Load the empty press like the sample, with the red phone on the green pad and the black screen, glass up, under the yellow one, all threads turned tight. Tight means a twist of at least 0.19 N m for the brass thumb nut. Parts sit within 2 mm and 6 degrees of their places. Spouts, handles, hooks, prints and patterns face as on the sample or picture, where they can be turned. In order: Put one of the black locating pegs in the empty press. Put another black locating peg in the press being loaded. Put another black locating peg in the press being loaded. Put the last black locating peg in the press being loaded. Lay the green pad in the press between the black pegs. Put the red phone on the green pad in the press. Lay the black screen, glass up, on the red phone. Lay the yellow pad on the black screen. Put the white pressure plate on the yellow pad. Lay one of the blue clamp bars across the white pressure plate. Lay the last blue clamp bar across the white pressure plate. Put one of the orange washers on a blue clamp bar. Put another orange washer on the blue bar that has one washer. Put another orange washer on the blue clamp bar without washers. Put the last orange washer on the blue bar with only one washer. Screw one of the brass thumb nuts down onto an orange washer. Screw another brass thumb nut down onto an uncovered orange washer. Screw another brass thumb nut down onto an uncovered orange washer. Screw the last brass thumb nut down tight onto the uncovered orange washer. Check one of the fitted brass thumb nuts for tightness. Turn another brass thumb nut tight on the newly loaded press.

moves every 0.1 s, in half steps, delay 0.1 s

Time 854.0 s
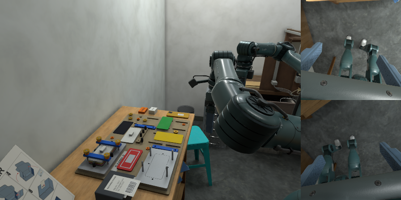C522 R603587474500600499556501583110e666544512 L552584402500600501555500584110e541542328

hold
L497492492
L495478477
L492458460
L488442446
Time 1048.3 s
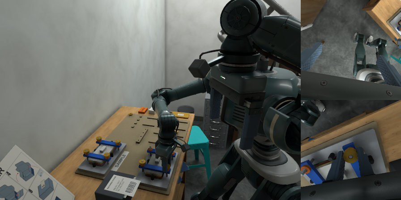C522 R512643414500600500445500417025e509595488 L539553340499600500481499598110e595533304

R502498499500600500500
R502498499498564501500
hold
R502498499500504500500
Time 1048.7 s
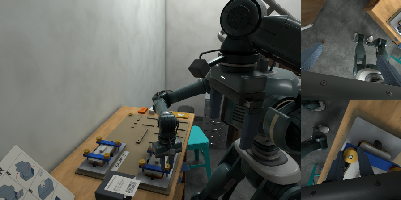C522 R512643414500600500406500467025e511599488 L539553340499600500481499598110e595533304

hold
hold
R502498499500456500511
R502500499500412500500
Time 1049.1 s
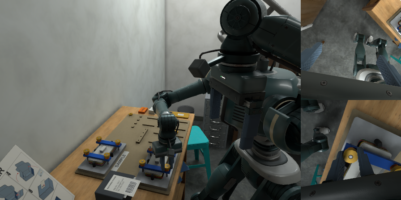C522 R512643414500600500406500466025e510598488 L539553340499600500481499598110e595533304

R502500499500394500500
R500500500500392500500
R498500501500394500500
R498500501502394499500
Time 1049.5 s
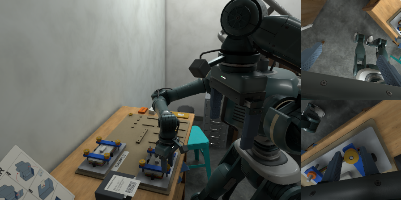C522 R512642413500600500457500410036e509594488 L539553340499600500481499598110e595533304

R500500500502396499500
R500500500500394500500
R500500500500394500500
R500500500500394500500
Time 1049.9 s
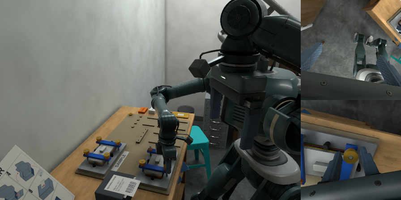C522 R512643413500600500523500403036e508591488 L539553340499600500481499598110e595533304

R500500500500394500500
R500500500502394499500
R500500500502394499500
R500500500499394498500
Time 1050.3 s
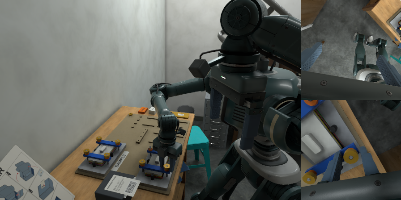C522 R512643414500600500585500447036e507587488 L539553340499600500481499598110e595533304

R501500502499394498500
R501500502500394500500
R500500500500394500500
R500500500500396500500
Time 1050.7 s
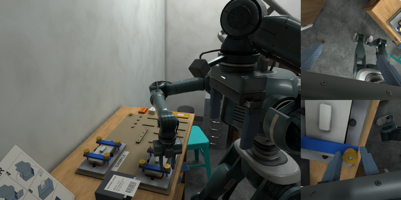C522 R512643414500600500597500523036e506584488 L539553340499600500481499598110e595533304

R500500500500394500500
R500498500500394500500
R500500500502394499500
R500500500502394499500
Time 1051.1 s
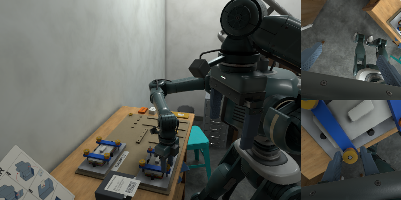C522 R512642414500600500553500585036e506582488 L539553340499600500481499598110e595533304

R499500498500394500500
R500500500500394500500
R501500502500394500500
R500500500500394500500
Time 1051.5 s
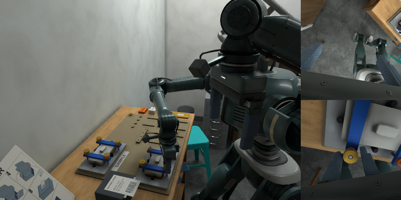C522 R512642413500600500478500598036e506580488 L539553340499600500481499598110e595533304

R497500499502394499500
R498500501502394499500
R500500500500394500500
R500500500500402500487
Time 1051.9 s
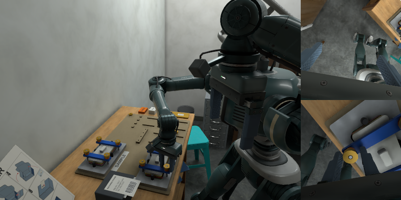C522 R512642413500600500415500553036e505578487 L539553340499600500481499598110e595533304

R500500500500438500500
R500500500500486500500
R500500500500540500500
R500500500500584500500
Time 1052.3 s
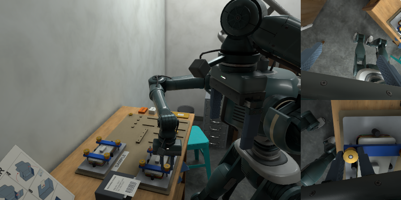C522 R512643413500600500401500511027e505577487 L539553340499600500481499598110e595533304

R500500500500602500500
R500500500500606500500
R500500500500606500500
R498500501500606500500
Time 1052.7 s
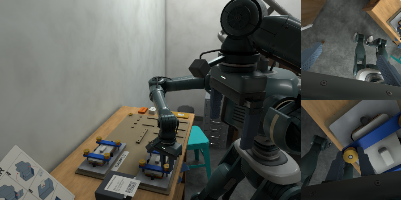C522 R512643413501600500437500578027e506579487 L539553340499600500481499598110e595533304

R498500501500604500500
R498500501498606501500
R498500501499606503500
R498500501500606500500
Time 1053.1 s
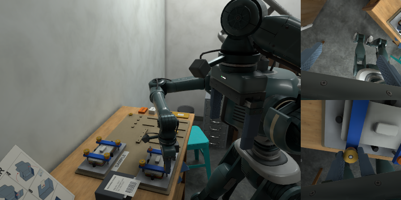C522 R512643413501600500501500600027e506581488 L539553340499600500481499598110e595533304

R499500503500606500500
R499500503500606500500
R499500503501606502500
R499500503501606502500
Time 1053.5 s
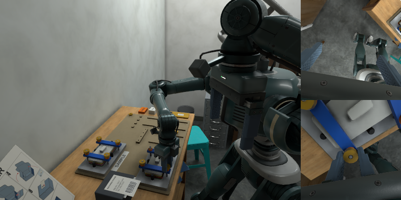C522 R512643413501600500571500571027e506583488 L539553340499600500481499598110e595533304

R501500502500604500500e501506502
R501500502500606500500
R500500500500608500500
R500500500500606500500
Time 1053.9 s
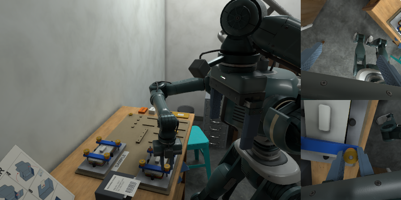C522 R512643413500600500600500490025e507586488 L539553340499600500481499598110e595533304

R500500500500606500500
R500500500500604500500
R500500500498606501500
R500500500498606501500
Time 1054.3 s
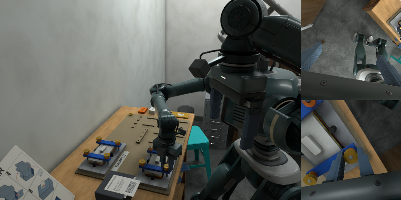C522 R512643413501600500564500423025e508590488 L539553340499600500481499598110e595533304

R500500500500608500500
R500500500500608500500
R500500500500604500500
R500500500500606500500
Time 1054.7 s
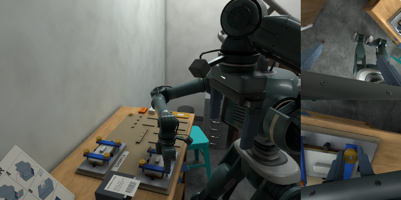C522 R512643413501600500500500400025e508592488 L539553340499600500481499598110e595533304

R500500500500606500500
R500500500500606500500
R500500500500606500500
R500500500500598500500e505512497
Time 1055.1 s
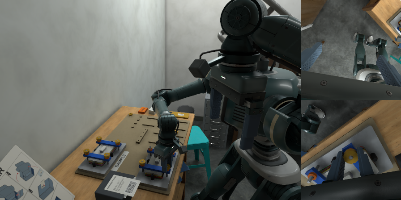C522 R512643413501600500429500429025e510597488 L539553340499600500481499598110e595533304

R501500502500562500500
R501500502500524500500
hold
hold
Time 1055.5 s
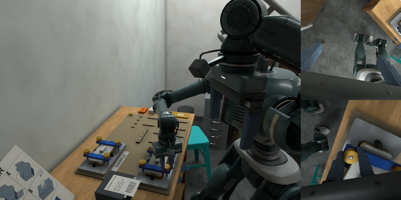C522 R512643413501600500405501469025e511599488 L539553340499600500481499598110e595533304

R501500502500456500510
R501500502500412500500
R500500500500394500500
R500500500500394500500
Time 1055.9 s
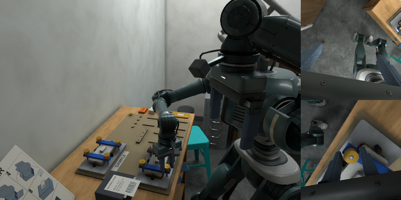C522 R512643414501600500425500434035e510596488 L539553340499600500481499598110e595533304

R500500500500394500500
R500500500500394500500
R500500500500392500500
R500500500500394500500
